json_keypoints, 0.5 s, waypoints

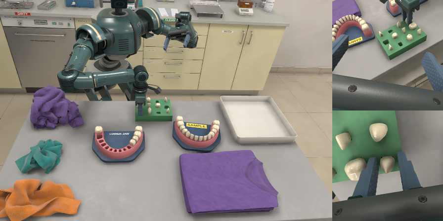R 424 -240 53, 0 1 -100, 70 -71 0, 30. L 372 73 275, 36 -82 -44, -90 -18 -39, 110. Base. Camera 1112 -986 870, -45 64 -62, 77 63 8
{"right": {"points": [423.4, -241.0, 172.7, 406.6, -222.5, 52.7, 441.4, -258.0, 52.7]}, "left": {"points": [328.8, 171.4, 328.6, 313.4, 61.1, 249.8, 430.5, 84.7, 301.1]}, "base": [0.0, 0.0, 0.000]}

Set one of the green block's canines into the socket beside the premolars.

{"right": {"points": [423.4, -241.0, 172.9, 417.0, -233.1, 52.9, 431.0, -247.3, 52.9]}, "base": [0.1, -0.1, 0.000]}
